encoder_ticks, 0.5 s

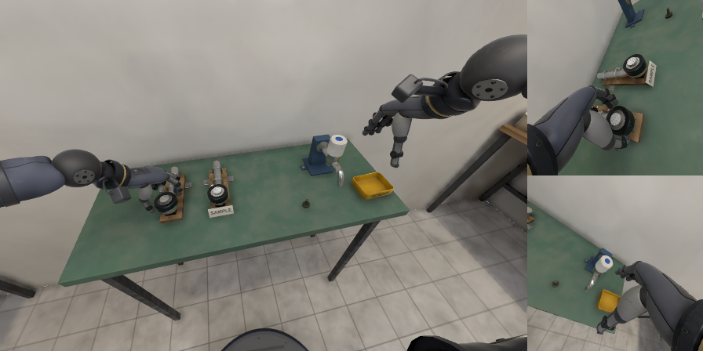R joints -5 120 15 124 93 -52 48, 467 -324 1104, 0 0 -100, 100 0 0, 96, tips 15 -12 123, 21 106 124, 4 106 125, -13 107 122, -28 104 102. L joints 110 62 -126 111 90 -33 4, 515 229 925, 0 0 -100, -72 69 0, 66, tips 15 -6 124, 24 -87 125, 7 -87 126, -10 -40 66, -21 -39 59. Torso joints 675. Base. Camera 130 -10 1388, 69 -8 -72, -12 -99 0
1986,3418,2215,3457,3102,1457,2596,96,15,-12,123,21,106,124,4,106,125,-13,107,122,-28,104,102,3304,2752,617,3315,3074,1667,2093,66,15,-6,124,24,-87,125,7,-87,126,-10,-40,66,-21,-39,59,675,0,0,2048

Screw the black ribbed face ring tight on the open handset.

1985,3419,2215,3456,3103,1457,2595,96,15,-12,123,21,106,124,4,106,125,-13,107,122,-28,104,102,3227,2721,715,3429,2628,1390,2894,67,15,-6,124,24,-87,125,7,-88,126,-10,-40,65,-21,-39,60,675,0,0,2048
